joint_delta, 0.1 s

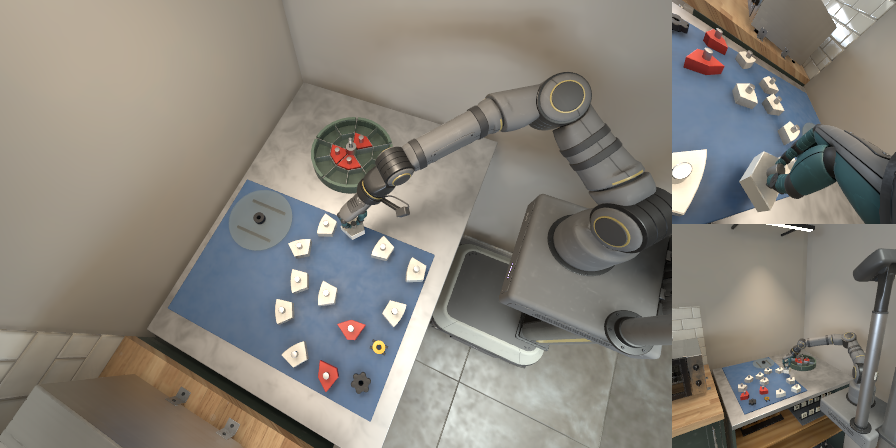R joints 37 67 75 90 -67 39 1, 569 168 88, 0 0 -100, 69 72 0, 4, tips 13 28 105, 13 51 106, 5 37 56. Torso joints 580. Base. Camera 408 418 855, 24 -28 -93, -90 -43 -10

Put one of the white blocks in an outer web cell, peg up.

R541428474534491475624496t501508498i501493498m500500499 B500500500
